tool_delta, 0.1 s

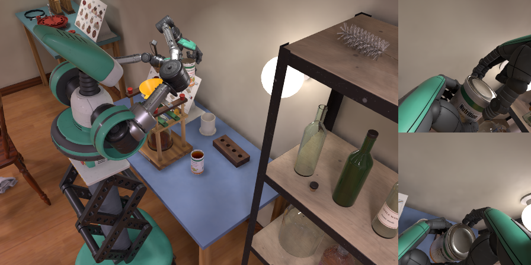R -47 816 1437, 0 100 -8, 95 2 31, 78, tips 15 0 124, 24 93 125, 6 94 126, -10 40 61, -22 40 55. L -51 870 1431, 59 21 -78, -79 0 -61, 58, tips 17 -14 124, 20 -88 127, 4 -87 126, -13 -86 122, -28 -86 110. Base. Camera 2045, 0 66 75, 100 -1 0

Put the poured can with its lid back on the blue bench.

R500500509500500500479t499512500i500489500m500489499r500500505l500499505 L500500500500500500485t500472494i500506500m501516498r501503500 B500500500
